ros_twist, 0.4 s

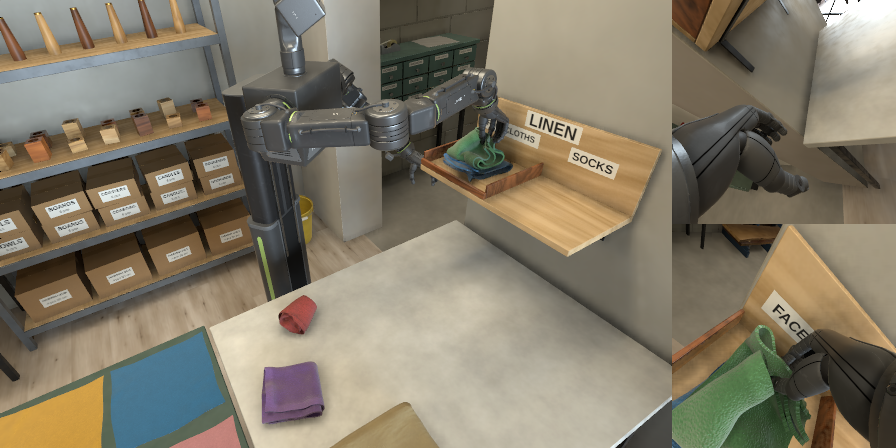R 562 168 393, -6 -8 -100, 56 83 -10, 5, tips 14 31 105, 18 49 105, 3 48 105, -11 42 102, -23 44 92. L 360 281 157, 13 0 -99, -99 1 -13, 60, tips 13 -3 104, 18 -76 105, 3 -75 105, -11 -76 102, -23 -77 91. Base. Camera 662 -978 907, -38 72 -58, 90 42 -8

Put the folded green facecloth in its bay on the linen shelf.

right_twist: {linear: {x: 0.014, y: 0.023, z: -0.017}, angular: {x: 0.12, y: 0.04, z: -0.02}}
right_gripper: {position: 0.000}
right_thumb: {thumb_x: 0.000, thumb_y: 0.000, thumb_z: 0.000}
right_index: {index_x: 0.000, index_y: 0.000, index_z: 0.000}
right_middle: {middle_x: 0.000, middle_y: 0.000, middle_z: 0.000}
right_ring: {ring_x: 0.000, ring_y: 0.000, ring_z: 0.000}
right_little: {little_x: 0.000, little_y: 0.000, little_z: 0.000}
left_twist: {linear: {x: 0.000, y: 0.000, z: 0.000}, angular: {x: 0.00, y: 0.00, z: 0.00}}
left_gripper: {position: 0.060}
left_thumb: {thumb_x: 0.000, thumb_y: 0.000, thumb_z: 0.000}
left_index: {index_x: 0.000, index_y: 0.000, index_z: 0.000}
left_middle: {middle_x: 0.000, middle_y: 0.000, middle_z: 0.000}
left_ring: {ring_x: 0.000, ring_y: 0.000, ring_z: 0.000}
left_little: {little_x: 0.000, little_y: 0.000, little_z: 0.000}
cmd_vel: {linear: {x: 0.000, y: 0.000}, angular: {z: 0.000}}
